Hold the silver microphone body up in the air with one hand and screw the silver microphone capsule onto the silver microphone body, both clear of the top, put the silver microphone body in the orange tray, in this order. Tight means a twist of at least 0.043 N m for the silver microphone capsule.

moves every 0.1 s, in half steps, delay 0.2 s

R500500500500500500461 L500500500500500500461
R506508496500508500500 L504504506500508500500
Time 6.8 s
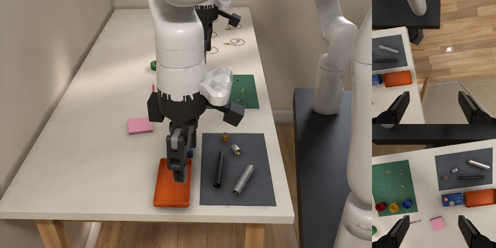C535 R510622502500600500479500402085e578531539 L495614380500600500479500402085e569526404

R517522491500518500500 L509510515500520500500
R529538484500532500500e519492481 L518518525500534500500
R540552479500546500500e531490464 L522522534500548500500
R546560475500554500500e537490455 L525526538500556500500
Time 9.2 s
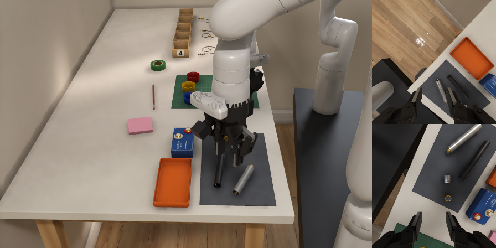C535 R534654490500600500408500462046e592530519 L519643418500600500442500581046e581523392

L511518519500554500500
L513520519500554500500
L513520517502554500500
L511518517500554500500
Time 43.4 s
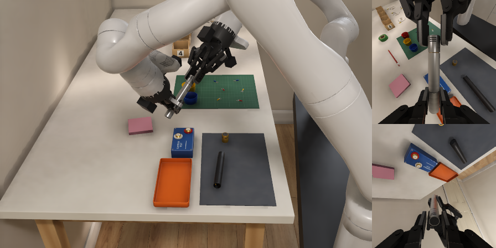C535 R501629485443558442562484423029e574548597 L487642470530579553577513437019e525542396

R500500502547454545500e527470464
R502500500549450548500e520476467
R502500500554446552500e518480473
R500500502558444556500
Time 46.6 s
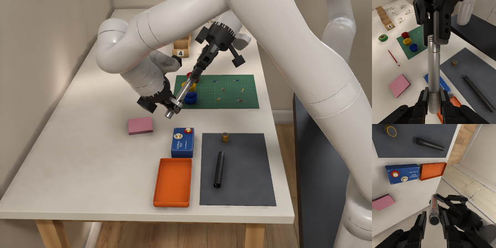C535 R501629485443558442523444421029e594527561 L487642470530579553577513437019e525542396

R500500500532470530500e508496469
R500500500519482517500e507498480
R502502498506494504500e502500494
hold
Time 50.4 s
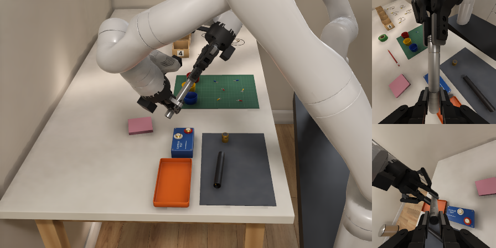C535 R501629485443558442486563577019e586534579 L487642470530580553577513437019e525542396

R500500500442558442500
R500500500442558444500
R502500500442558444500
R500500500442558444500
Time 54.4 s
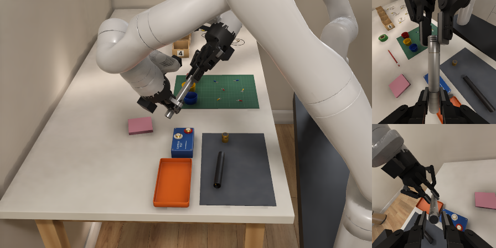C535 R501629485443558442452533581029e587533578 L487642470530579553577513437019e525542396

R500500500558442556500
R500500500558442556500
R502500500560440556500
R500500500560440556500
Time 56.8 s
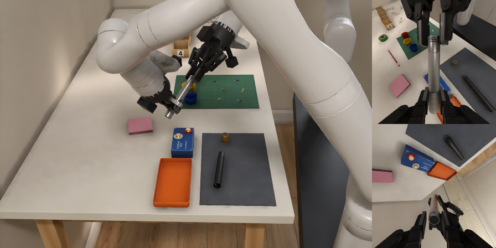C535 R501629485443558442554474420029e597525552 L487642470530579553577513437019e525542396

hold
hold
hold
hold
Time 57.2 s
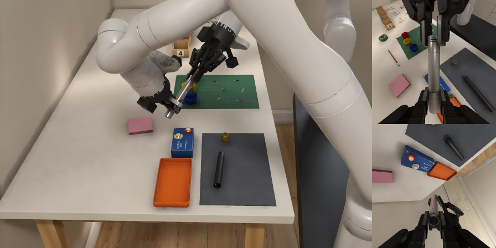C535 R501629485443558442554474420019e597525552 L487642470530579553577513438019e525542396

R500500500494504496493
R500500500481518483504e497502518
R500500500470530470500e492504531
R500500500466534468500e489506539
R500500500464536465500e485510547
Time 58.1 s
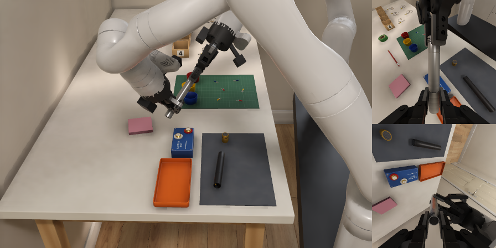C535 R501629485443559443506433426019e594527563 L487642470530579553577513437019e525542396

R498500500459540461500
R500500500455544457500
R500500502449550452500
R500500500445554450500
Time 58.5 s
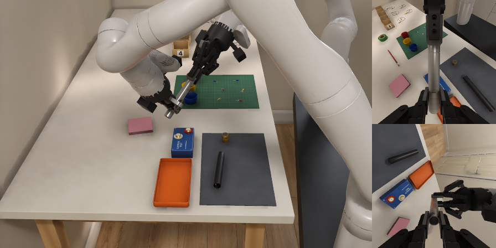C535 R501629485443559442464419454019e591529569 L487642470530579553577513437019e525542396

R500500500444556446500
R500500500442558444500
R500500502442558444500
R502500502442558444500
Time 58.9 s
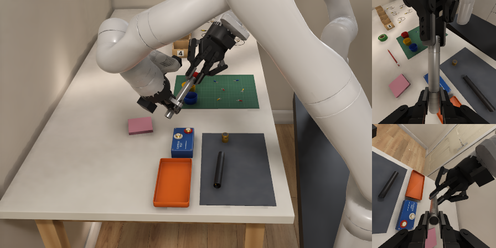C535 R501629485443559442424436510019e589531573 L487642470530579553577513437019e525542396

R502500502442560444500
R502500500442560444500
R500500500442558444500
R500500500442558446500
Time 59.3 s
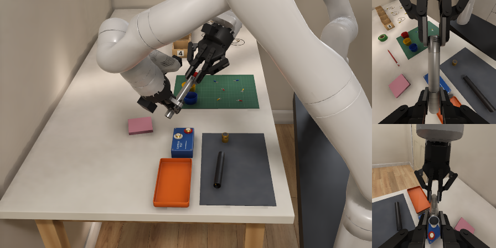C535 R501629485443559442424490564019e588532576 L487642470530580553577513437019e525542396

R502500500442560444500
R502500500442558444500
R502500500442558444500
R502500500442558444500
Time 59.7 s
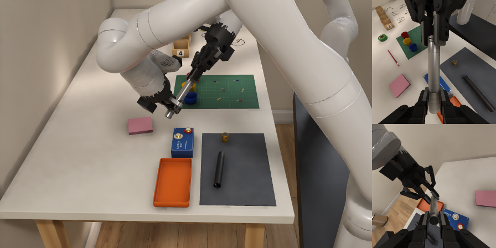C535 R501629485443558442468549581019e587533578 L487642470530580553577513437019e525542396

R502500500442558444500
R500500500442558444500
R500500500442558442500
R502498500442558442500
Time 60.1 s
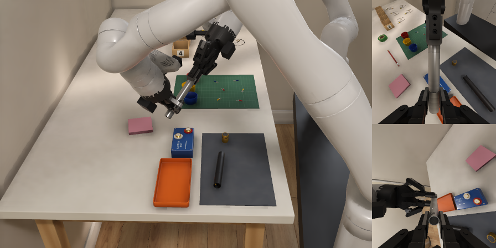C535 R501629485443558442530581551019e586534580 L487642470530580553576513437019e525542396

R502498500442558444500
R502500500442558444500
R500500500442558444500
R500500500442556444500
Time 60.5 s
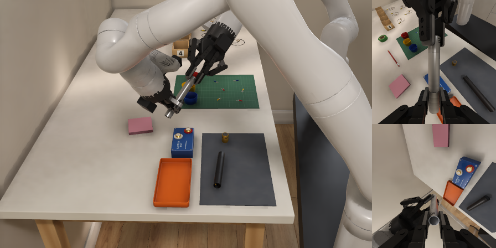C535 R501629485443558442575566491019e585535582 L487642470530579553576513437019e525543396

R500500500444554446500
R500500500447550450500 L500500500
R502498502453546457500
R500500502457542459500
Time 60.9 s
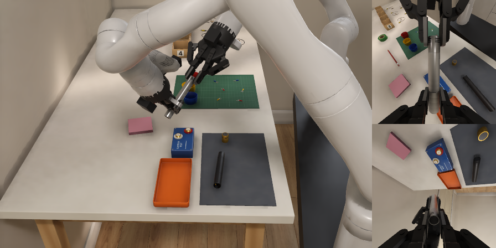C535 R501629485443558442578515439019e582539587 L487642470530580553577513437019e525543396

R500500500466532468500
R500500500483516485500
hold
hold
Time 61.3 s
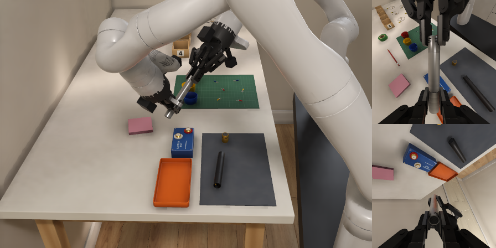C535 R501629485443558442556477421019e577544594 L487642470530580553577513437019e525542396

hold
R500500500500500500513
hold
hold
hold
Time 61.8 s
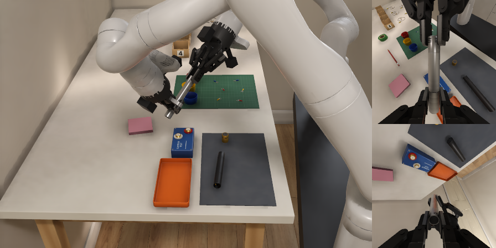C535 R501629485443558442556476421019e576545594 L487642470530580553577513437019e525542396

hold
hold
R506494504500500500514
R517482515
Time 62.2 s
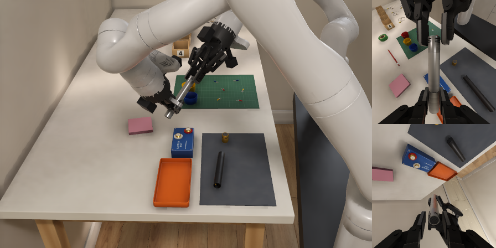C535 R501629485443558442556476421032e576545595 L487642470530580553577513437019e525542396

R524476524e576458481
R523476522e567468489
R519480519e541494515
R519480519e521516540
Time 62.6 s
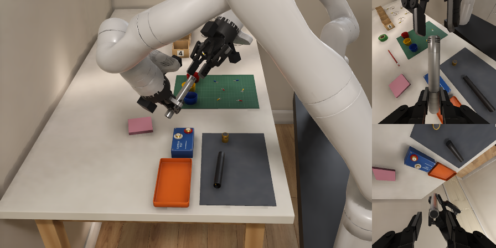C535 R504625488443558442556476421046e586540593 L487642470530579553577513437019e525542396

R521480520
R521480520 L500500498
R528474526 L497502480494496500500
R536466535 L495504456486490499500
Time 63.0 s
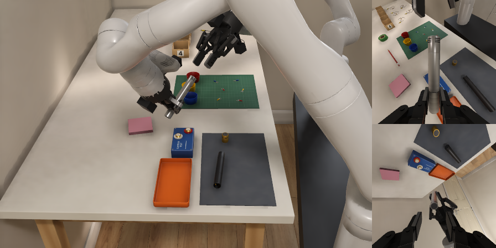C535 R509621493443558442556476421046e593541599 L487642470530579553577513437019e525542396

R534468532 L493508427478482500500
R523476522 L493516403468474502500
R511488511 L491524397462468503500
R502496504 L493530403460464505500e549476519
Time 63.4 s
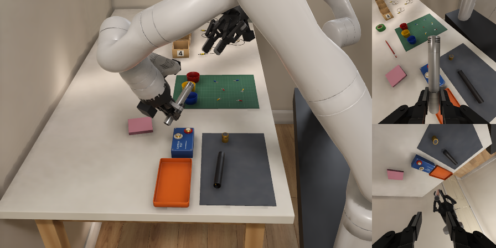C535 R515614499443558442556476421046e598549613 L486643461526584547582507443019e529540395

L494538419459464507500
L495540435461464509500e537488539
L497544454465466512500e531494546
L498544470469470514500
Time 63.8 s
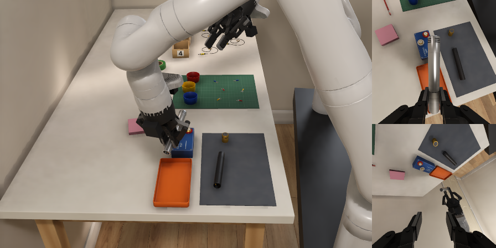C535 R517613501443558442556476421046e599551615 L485650440514595526594496466019e539535398

L497540482475474512500
L499532492481480509500
L500520498490488505500
L500508502496496504500
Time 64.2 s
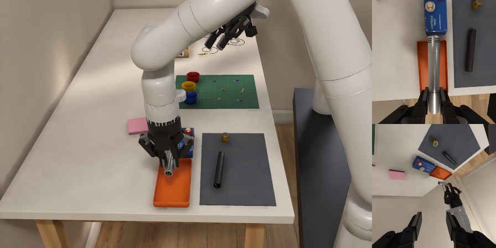C535 R517613501443558442556476421046e599551615 L484659432503600506599498490019e543534407

hold
hold
hold
L500514502
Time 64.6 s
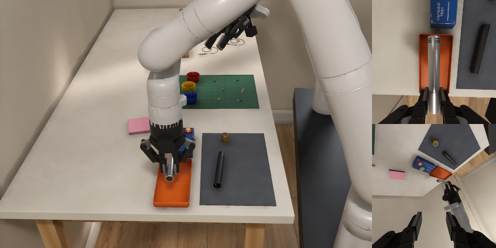C535 R517613501443558442556476421046e599551615 L484662431500600501600500496019e544535411

L500532502500502500500
L502554498500504500500
L500560500
L502558500
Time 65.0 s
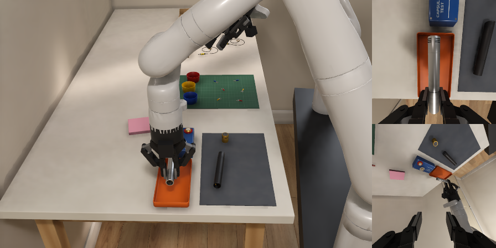C535 R517613501443558442556476421046e599551615 L484667432500600500600500495019e542536412

L500542500
L500526498
L500514500
L500506502
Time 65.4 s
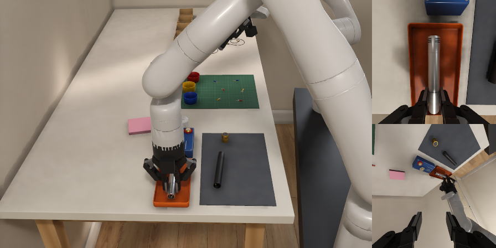C535 R517613501443558442556476421046e599551615 L484678431500600501600500494019e536540414

hold
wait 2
L500500500500500500517
hold
hold
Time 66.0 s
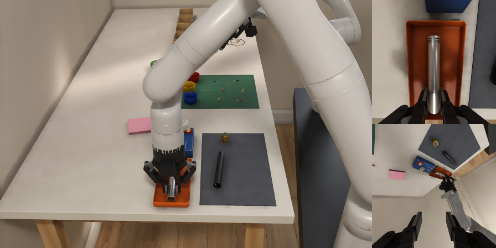C535 R517613501443558442556476421046e599551615 L484680432500600501600500494019e534541415

hold
hold
hold
L502488500
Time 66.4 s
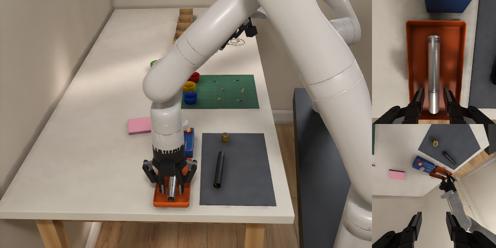C535 R517613501443558442556476421046e599551615 L484680432500600501600500494036e534541414

L502470500
L498444500
L498422500
L498412500e545472483
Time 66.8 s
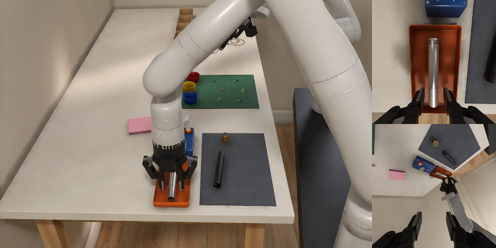C535 R517613501443558442556476421046e599551615 L484675432500600501600500494036e536540414

L500420500
L502438498
L500452500
L500474500
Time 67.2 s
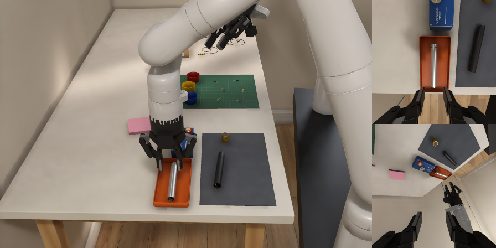C535 R517613501443558442556476421046e599551615 L484657431499600501600501494036e546534409

L500490500
hold
hold
hold
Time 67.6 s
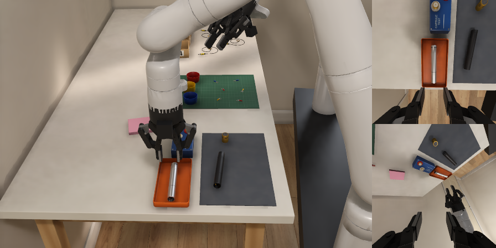C535 R517613501443558442556476421046e599551615 L484652432499600501600501494036e549532408

hold
hold
hold
hold
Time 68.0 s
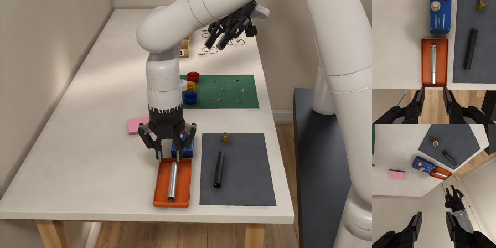C535 R517613501443558442556476421046e599551615 L484652432500600501600500494036e548532408

hold
hold
hold
hold
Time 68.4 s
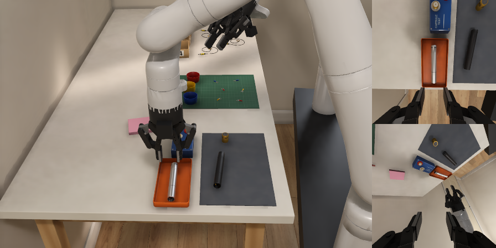C535 R517613501443558442556476421046e599551615 L484652432500600501600500494036e548532408

done
